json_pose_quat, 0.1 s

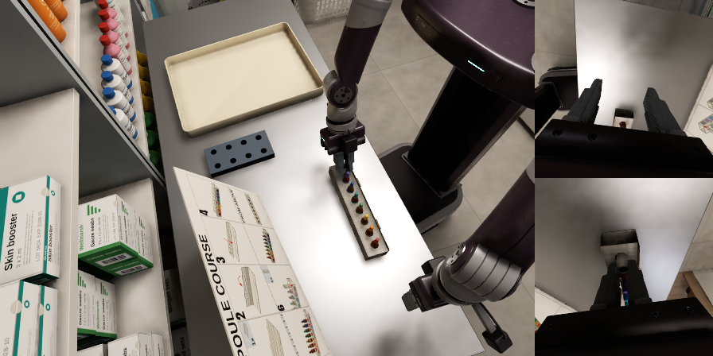R 451 49 62, 6 34 -94, -99 16 0, 15. L 512 391 122, 0 1 -100, 97 -24 0, 62. Base. Camera 772 361 794, -16 -46 -87, -87 48 -9
{"right": {"position": [0.451, 0.049, 0.062], "rotation": [0.137, -0.638, 0.749, 0.114], "gripper": 0.015}, "left": {"position": [0.512, 0.391, 0.122], "rotation": [0.001, -0.788, -0.616, -0.003], "gripper": 0.062}, "base": [0.000, 0.000, 0.000]}

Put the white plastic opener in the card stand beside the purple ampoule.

{"right": {"position": [0.450, 0.048, 0.061], "gripper": 0.030}}
